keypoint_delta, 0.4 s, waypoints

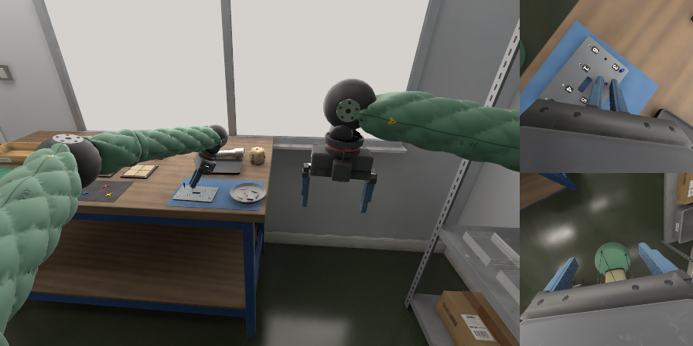R 157 322 462, 0 100 0, 98 0 -19, 110. L -262 522 883, -48 86 -17, -33 0 94, 13. Camera 552, 0 47 88, 100 0 0

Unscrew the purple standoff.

R499499498501500501501499501 L492498444540501601483501608
